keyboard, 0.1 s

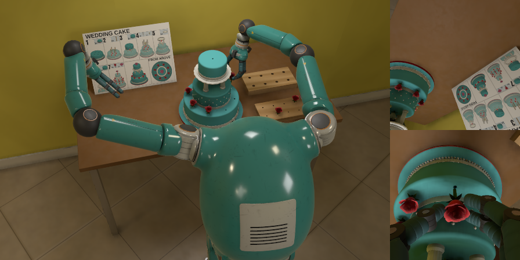R 167 1219 1387, -22 95 -21, 72 2 -69, 22, tips 0 -20 145, 12 19 147, -12 19 146. L -378 1079 1171, 21 94 27, -79 0 62, 126, tips 0 102 126, 12 -101 129, -12 -102 128. Base. Camera 2104, 0 76 65, 100 0 0

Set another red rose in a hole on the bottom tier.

R> a1 x15
